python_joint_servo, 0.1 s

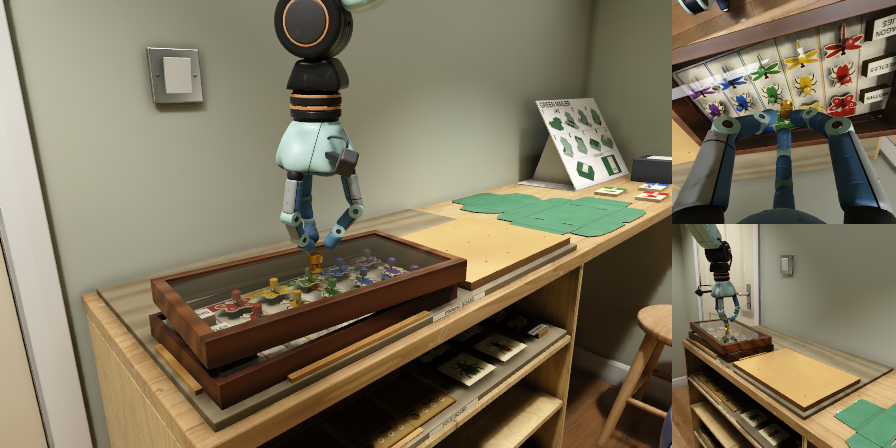R joints -30 16 105 -11 48 -6, 409 218 119, 8 -2 -100, 74 68 4, 17, tips 0 -17 146, 14 8 146, -14 8 146. Torso joints 247. Base. Camera -35 561 291, 74 -62 -27, -65 -76 -3
arm.servo_j([-0.517, 0.272, 1.841, -0.185, 0.839, -0.112])
arm.gripper.move(0.017)
arm.move_thumb(0.000, -0.017, 0.146)
arm.move_index(0.014, 0.008, 0.146)
arm.move_middle(-0.014, 0.008, 0.146)
torso.move(0.247)
base.move(0.000, 0.000, 0.000)

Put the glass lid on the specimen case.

arm.servo_j([-0.542, 0.217, 1.938, -0.312, 0.723, -0.087])
arm.gripper.move(0.034)
arm.move_thumb(0.000, -0.025, 0.147)
arm.move_index(0.021, 0.012, 0.147)
arm.move_middle(-0.021, 0.012, 0.146)
